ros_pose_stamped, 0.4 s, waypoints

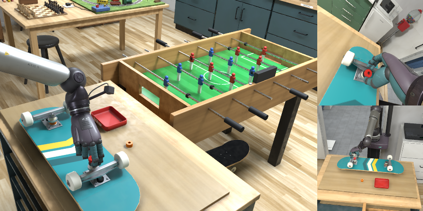R 501 -138 118, 0 0 -100, -13 -99 0, 31, tips 15 24 125, 24 70 126, 7 70 125, -10 40 66, -22 40 59. Camera 196 -854 774, 51 69 -52, 82 -57 6
pose: {position: {x: 0.5009, y: -0.1376, z: 0.1179}, orientation: {x: 0.998, y: -0.064, z: 0.002, w: 0.001}}
gripper: {position: 0.0315}
thumb: {thumb_x: 0.0149, thumb_y: 0.0236, thumb_z: 0.1245}
index: {index_x: 0.0238, index_y: 0.0704, index_z: 0.1259}
middle: {middle_x: 0.0065, middle_y: 0.0697, middle_z: 0.1254}
ring: {ring_x: -0.0098, ring_y: 0.0404, ring_z: 0.0661}
little: {little_x: -0.0217, little_y: 0.0396, little_z: 0.0592}

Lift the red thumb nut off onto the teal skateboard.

pose: {position: {x: 0.5002, y: -0.1346, z: 0.1162}, orientation: {x: 0.828, y: -0.561, z: -0.001, w: -0.001}}
gripper: {position: 0.0312}
thumb: {thumb_x: 0.0149, thumb_y: 0.0237, thumb_z: 0.1245}
index: {index_x: 0.0238, index_y: 0.0702, index_z: 0.1259}
middle: {middle_x: 0.0066, middle_y: 0.0695, middle_z: 0.1254}
ring: {ring_x: -0.0098, ring_y: 0.0404, ring_z: 0.0662}
little: {little_x: -0.0214, little_y: 0.0395, little_z: 0.0585}
